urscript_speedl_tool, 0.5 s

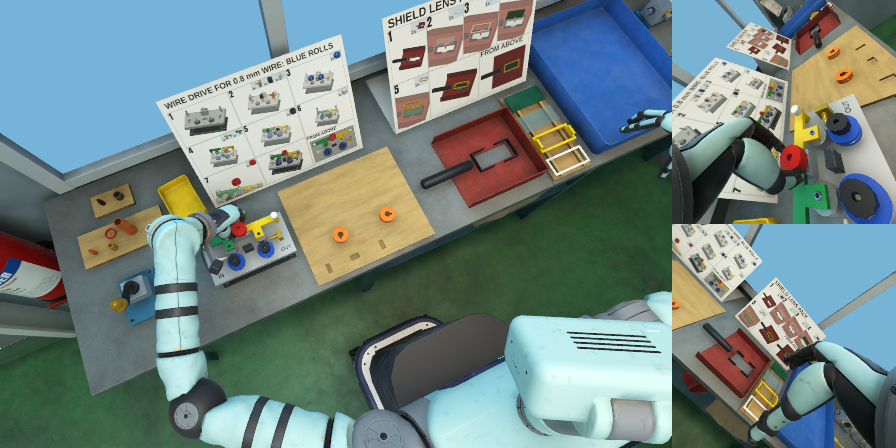R 540 619 334, 0 100 0, -42 0 91, 81, tips 13 -10 103, 18 89 104, 3 89 105. L -223 856 265, 1 100 0, -54 0 -84, 14, tips 16 -21 104, 12 -59 105, 6 -37 57. Base. Camera 966, 0 95 31, 100 0 0

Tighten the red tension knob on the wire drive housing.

speedl(in_tool([-0.002, -0.001, 0.000, 0.00, 0.00, 0.00]), a=5) # right
rq_move(0) # right
set_thumb([0.000, 0.000, 0.000]) # right
set_index([0.000, 0.000, 0.000]) # right
set_middle([0.000, 0.000, 0.000]) # right
speedl(in_tool([0.000, -0.005, -0.003, 0.00, -0.01, 0.84]), a=5) # left
rq_move(254) # left
set_thumb([0.000, -0.030, -0.016]) # left
set_index([0.005, 0.026, -0.018]) # left
set_middle([0.000, -0.002, -0.008]) # left
set_base([0.000, 0.000, 0.000])
